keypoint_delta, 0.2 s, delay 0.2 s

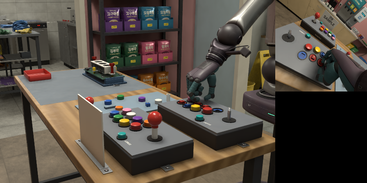R 201 315 964, -1 100 -1, -89 -2 -46, 9, tips 18 29 107, 18 63 105, 7 43 74, -10 40 66, -21 39 60. Camera 363, 0 28 96, 100 1 0

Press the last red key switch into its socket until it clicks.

R497521499506500504498501500t500500500i499502503m500500500l500500499
